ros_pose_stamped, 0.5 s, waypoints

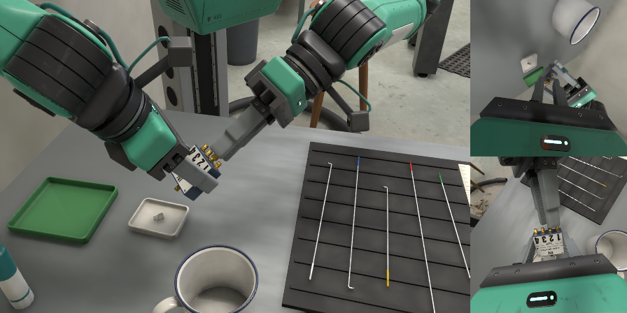R 535 -397 110, 10 57 -82, 98 -17 0, 54. L 549 -361 133, -14 -81 -57, 42 -57 71, 18. Camera 881 -590 447, -62 46 -63, 61 80 -2
right_pose: {position: {x: 0.5349, y: -0.3968, z: 0.1101}, orientation: {x: -0.730, y: -0.613, z: -0.232, w: 0.192}}
right_gripper: {position: 0.0541}
left_pose: {position: {x: 0.5487, y: -0.3611, z: 0.1329}, orientation: {x: 0.870, y: 0.161, z: -0.164, w: 0.436}}
left_gripper: {position: 0.0181}

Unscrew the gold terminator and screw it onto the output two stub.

right_pose: {position: {x: 0.5349, y: -0.3972, z: 0.1103}, orientation: {x: -0.728, y: -0.616, z: -0.232, w: 0.192}}
right_gripper: {position: 0.0442}
left_pose: {position: {x: 0.5479, y: -0.3607, z: 0.1331}, orientation: {x: 0.657, y: 0.594, z: -0.366, w: 0.285}}
